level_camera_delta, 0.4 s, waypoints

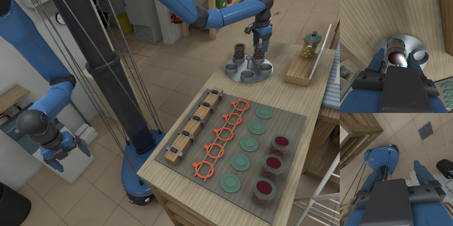R -470 584 365, 0 100 0, -86 0 -52, 94. L 371 626 974, 6 100 2, 27 0 -96, 65. Base. Camera 719, -14 73 67, 98 19 0

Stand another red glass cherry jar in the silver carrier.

R500500500 L500499499499500500515 B500500500
